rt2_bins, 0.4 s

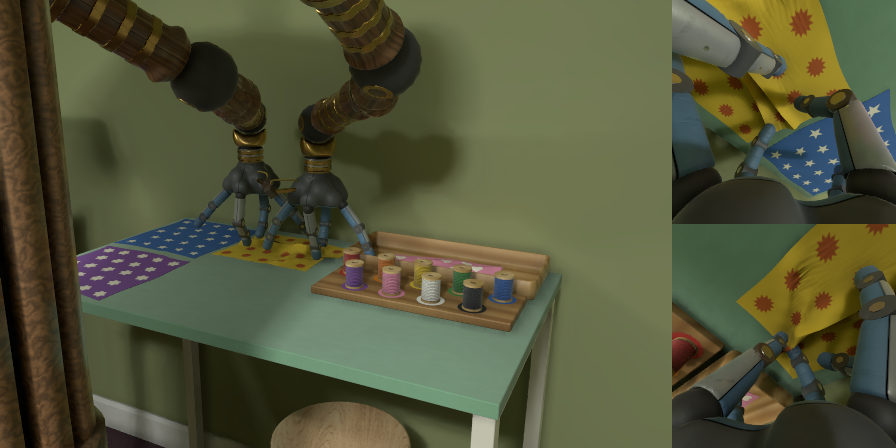R 773 36 800, -1 0 -100, 99 14 -1, 0, tips 0 -5 181, 121 0 174, 0 14 181, -122 0 174. L 793 221 805, 1 0 -100, -99 -14 -1, 46, tips 0 33 179, 146 0 157, 0 -33 179, -146 0 157. Base. Camera -404 -599 1232, 86 43 -27, 45 -89 0

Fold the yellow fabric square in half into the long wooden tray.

0 128 128 128 128 128 128 255 128 128 128 128 128 128 128 128 128 128 128 128 128 128 122 128 128 128 194 128 128 128 128 128 128 128 128 128 128 128 128 128 128 128
